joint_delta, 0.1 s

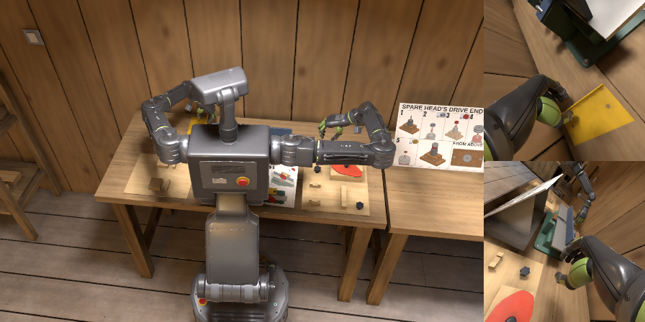R joints 76 97 -85 100 139 -69 -86, 343 -402 190, 8 19 -98, 24 95 20, 30, tips 15 24 124, 21 70 125, 4 69 125, -13 70 122, -28 72 109. L joints 79 29 -93 56 105 -60 -77, 610 190 62, 22 25 -94, 4 96 26, 26, tips 15 -26 124, 21 -67 125, 4 -68 125, -13 -68 121, -28 -70 109. Torso joints 468. Base. Camera -1079 -141 1501, 69 6 -72, 5 -100 -3

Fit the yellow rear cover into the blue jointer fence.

R518559448505529570517499t500500500i499500500m500501500r500499500l500501500 L504500494500506501499500t499500500i500500500m500500500r500500500l500500500 T498 B500500500
